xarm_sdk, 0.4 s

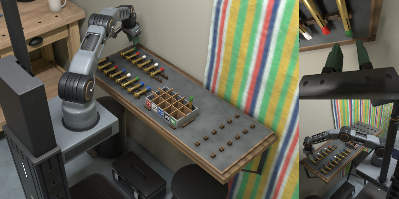R 629 327 91, 25 -1 -97, 2 100 0, 30. Base. Camera -535 -1077 1216, 51 56 -65, 74 -67 1
arm.set_servo_cartesian([629.0, 326.6, 91.4, -179.8, 14.7, 178.9])
arm.set_gripper_position(273)
base.move(0.0, 0.0, 0.0)

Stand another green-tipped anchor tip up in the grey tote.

arm.set_servo_cartesian([636.3, 327.5, 54.8, -179.8, 14.7, 179.4])
arm.set_gripper_position(246)
base.move(0.1, 0.0, 0.0)
